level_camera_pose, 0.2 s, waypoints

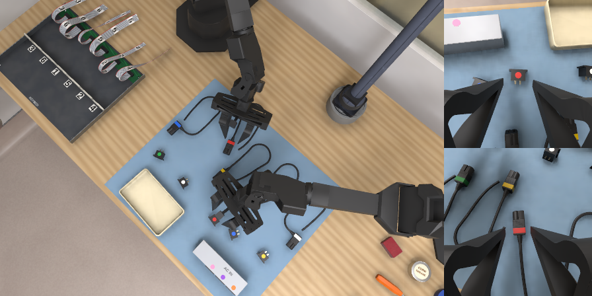R 34 926 288, -19 87 -45, -91 1 41, 34. L 2 925 83, -38 90 -21, -56 -4 83, 40. Camera 1817, 0 96 27, 100 0 0
R509731322481587455409501541034 L500731271462590479444496583040

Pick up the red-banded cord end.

R509734324475584453409496541034 L501731271461589478445496583040
